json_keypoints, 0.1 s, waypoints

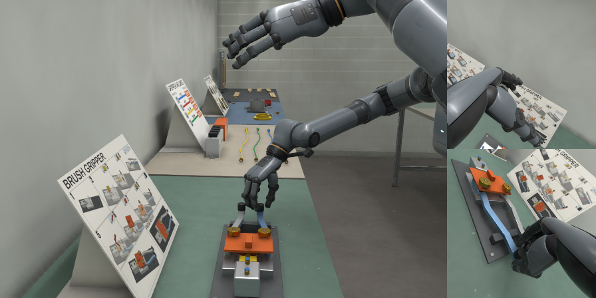R 495 -312 66, 1 3 -100, 86 52 2, 26, tips 17 25 123, 25 68 125, 6 68 124, -13 40 66. L 540 2 500, 49 -68 -55, -80 -60 4, 96, tips 17 13 122, 29 -106 123, 6 -107 125, -18 -107 121. Base. Camera 599 853 505, 0 -97 -23, -100 0 0
{"right": {"points": [493.7, -314.8, 185.6, 475.3, -323.4, 65.1, 514.7, -299.7, 66.2], "thumb": [17.0, 25.5, 123.3], "index": [25.4, 67.9, 124.5], "middle": [5.6, 68.0, 124.5], "ring": [-13.1, 40.0, 66.3]}, "left": {"points": [481.8, 83.8, 566.3, 493.9, -32.8, 502.9, 586.2, 37.2, 497.7], "thumb": [16.8, 12.6, 122.0], "index": [29.1, -106.0, 123.5], "middle": [5.6, -106.9, 124.6], "ring": [-18.0, -107.0, 121.0]}, "base": [0.0, 0.0, 0.000]}

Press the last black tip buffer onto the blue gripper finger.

{"right": {"points": [493.8, -314.9, 224.6, 467.3, -328.6, 103.9, 523.1, -294.9, 105.4], "thumb": [17.0, 13.7, 123.3], "index": [26.5, 79.7, 124.5], "middle": [5.6, 79.8, 124.5], "ring": [-13.2, 40.0, 66.0]}, "left": {"points": [481.9, 84.7, 566.4, 494.0, -31.9, 503.1, 586.3, 38.1, 497.9]}, "base": [0.0, 0.0, 0.001]}
